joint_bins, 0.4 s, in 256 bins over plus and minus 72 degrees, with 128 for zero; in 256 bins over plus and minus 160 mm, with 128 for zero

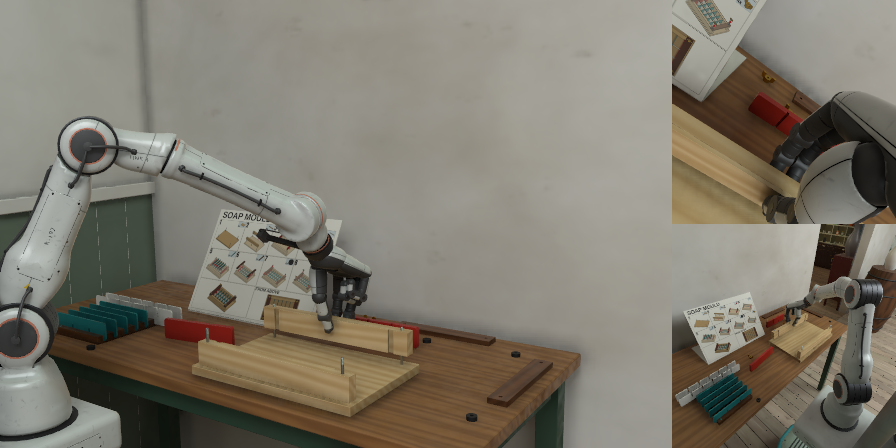R joints 40 17 100 28 45 -77, 600 -316 89, 3 2 -100, 100 -2 3, 18, tips 21 46 176, 34 85 178, 8 85 178, -14 61 79, -31 59 72. Torso joints 400. Base. Camera -674 -1200 558, 81 56 -16, 56 -83 -2

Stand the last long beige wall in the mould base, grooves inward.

128 130 130 133 124 124 6 128 128 128 128 128 128 128 128 128 128 128 128 128 128 128 128 128 128 128
